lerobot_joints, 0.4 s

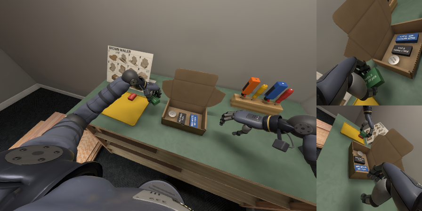R joints 23 52 -17 116 82 -71 -25, 474 -209 1024, 8 15 -98, 49 85 17, 49, tips 15 14 124, 21 79 125, 4 79 126, -12 79 121, -27 82 109. L joints 37 44 -31 110 55 -76 6, 549 200 1014, 4 -2 -100, -83 55 -5, 39, tips 15 -18 124, 21 -72 125, 4 -72 125, -13 -71 122, -26 -69 109. Torso joints 766. Base. Head 19 49. Camera 124 26 1475, 62 22 -75, 33 -94 0
{"right_j1.pos": 23.4, "right_j2.pos": 51.9, "right_j3.pos": -17.2, "right_j4.pos": 116.1, "right_j5.pos": 81.9, "right_j6.pos": -70.7, "right_j7.pos": -25.2, "right_grip.pos": 51, "right_thumb_x.pos": 14.6, "right_thumb_y.pos": 14.4, "right_thumb_z.pos": 124.0, "right_index_x.pos": 21.4, "right_index_y.pos": 78.9, "right_index_z.pos": 125.4, "right_middle_x.pos": 3.6, "right_middle_y.pos": 78.7, "right_middle_z.pos": 125.6, "right_ring_x.pos": -12.5, "right_ring_y.pos": 79.5, "right_ring_z.pos": 121.4, "right_little_x.pos": -27.4, "right_little_y.pos": 81.6, "right_little_z.pos": 109.3, "left_j1.pos": 37.4, "left_j2.pos": 43.7, "left_j3.pos": -30.8, "left_j4.pos": 110.1, "left_j5.pos": 55.1, "left_j6.pos": -75.6, "left_j7.pos": 6.2, "left_grip.pos": 41, "left_thumb_x.pos": 15.1, "left_thumb_y.pos": -17.5, "left_thumb_z.pos": 124.4, "left_index_x.pos": 21.4, "left_index_y.pos": -71.7, "left_index_z.pos": 125.4, "left_middle_x.pos": 4.3, "left_middle_y.pos": -71.5, "left_middle_z.pos": 125.1, "left_ring_x.pos": -12.7, "left_ring_y.pos": -71.4, "left_ring_z.pos": 121.7, "left_little_x.pos": -26.3, "left_little_y.pos": -68.6, "left_little_z.pos": 108.9, "t1.pos": 765.9, "forward.pos": 0.0, "left.pos": 0.0, "turn_left.pos": 0.0, "pan.pos": 19.2, "tilt.pos": 48.7}

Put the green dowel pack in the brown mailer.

{"right_j1.pos": 23.3, "right_j2.pos": 51.9, "right_j3.pos": -17.1, "right_j4.pos": 116.0, "right_j5.pos": 81.9, "right_j6.pos": -70.7, "right_j7.pos": -25.3, "right_grip.pos": 51, "right_thumb_x.pos": 14.7, "right_thumb_y.pos": 14.5, "right_thumb_z.pos": 124.0, "right_index_x.pos": 21.3, "right_index_y.pos": 78.9, "right_index_z.pos": 125.3, "right_middle_x.pos": 3.7, "right_middle_y.pos": 78.6, "right_middle_z.pos": 125.6, "right_ring_x.pos": -12.5, "right_ring_y.pos": 79.7, "right_ring_z.pos": 121.4, "right_little_x.pos": -27.8, "right_little_y.pos": 81.8, "right_little_z.pos": 109.3, "left_j1.pos": 44.2, "left_j2.pos": 33.1, "left_j3.pos": -38.6, "left_j4.pos": 105.0, "left_j5.pos": 61.1, "left_j6.pos": -76.5, "left_j7.pos": -7.4, "left_grip.pos": 25, "left_thumb_x.pos": 14.4, "left_thumb_y.pos": -40.6, "left_thumb_z.pos": 119.4, "left_index_x.pos": 21.0, "left_index_y.pos": -59.4, "left_index_z.pos": 122.6, "left_middle_x.pos": 3.8, "left_middle_y.pos": -64.9, "left_middle_z.pos": 123.2, "left_ring_x.pos": -12.3, "left_ring_y.pos": -68.7, "left_ring_z.pos": 121.5, "left_little_x.pos": -27.4, "left_little_y.pos": -68.5, "left_little_z.pos": 108.9, "t1.pos": 765.9, "forward.pos": -0.1, "left.pos": 0.0, "turn_left.pos": 0.0, "pan.pos": 19.1, "tilt.pos": 48.7}
